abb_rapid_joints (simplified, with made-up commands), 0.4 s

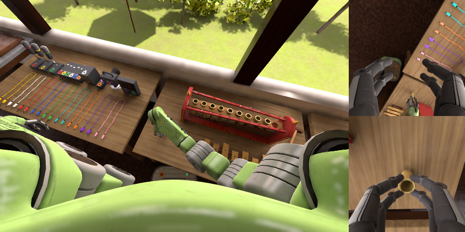R joints -42 3 32 49 149 101 30, 402 95 77, 0 0 -100, -95 33 0, 12, tips 20 -13 146, 18 15 145, -18 14 146, -18 -14 145. L joints 66 -7 89 36 107 163 -131, 260 600 386, 0 0 -100, 99 15 0, 64, tips 18 40 147, 18 -39 146, -18 -39 146, -18 40 146. Torso joints 817. Base. Head 0 63. Camera 96 3 924, 45 0 -89, 0 -100 0
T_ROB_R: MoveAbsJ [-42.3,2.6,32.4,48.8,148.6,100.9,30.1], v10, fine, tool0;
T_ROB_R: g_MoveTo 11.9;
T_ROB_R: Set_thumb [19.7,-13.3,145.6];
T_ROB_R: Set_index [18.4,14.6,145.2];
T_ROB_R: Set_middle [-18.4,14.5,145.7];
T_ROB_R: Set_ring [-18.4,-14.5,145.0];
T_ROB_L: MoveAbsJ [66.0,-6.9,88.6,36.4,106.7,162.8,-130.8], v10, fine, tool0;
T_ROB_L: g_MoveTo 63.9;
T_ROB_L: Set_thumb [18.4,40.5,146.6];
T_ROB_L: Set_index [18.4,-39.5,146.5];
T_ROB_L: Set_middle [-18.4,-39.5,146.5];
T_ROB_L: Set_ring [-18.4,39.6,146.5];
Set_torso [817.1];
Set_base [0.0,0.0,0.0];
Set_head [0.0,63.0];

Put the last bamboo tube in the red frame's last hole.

T_ROB_R: MoveAbsJ [-38.9,-5.6,46.0,55.7,139.9,118.2,18.0], v300, fine, tool0;
T_ROB_R: g_MoveTo 0.0;
T_ROB_R: Set_thumb [18.1,8.4,134.3];
T_ROB_R: Set_index [18.4,-15.3,128.9];
T_ROB_R: Set_middle [-18.4,-16.7,128.5];
T_ROB_R: Set_ring [-18.4,14.7,129.9];
T_ROB_L: g_MoveTo 64.1;
T_ROB_L: Set_thumb [18.4,40.9,146.8];
T_ROB_L: Set_index [18.4,-39.5,146.9];
T_ROB_L: Set_middle [-18.4,-39.5,146.9];
T_ROB_L: Set_ring [-18.4,39.6,146.9];
